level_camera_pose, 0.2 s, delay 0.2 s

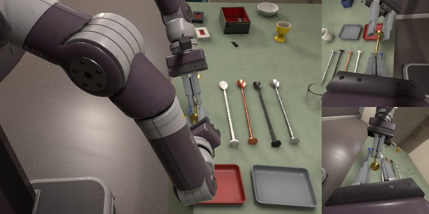R 80 539 520, 10 26 96, 75 -65 10, 36. L 85 553 592, 20 69 -70, -95 30 2, 6. Camera 665, 0 70 72, 100 0 0
R520635380510526596575435510036 L521638398520569430405530502006

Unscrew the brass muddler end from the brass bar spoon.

R520635380511526596574434510000 L521638398520569430405530502000
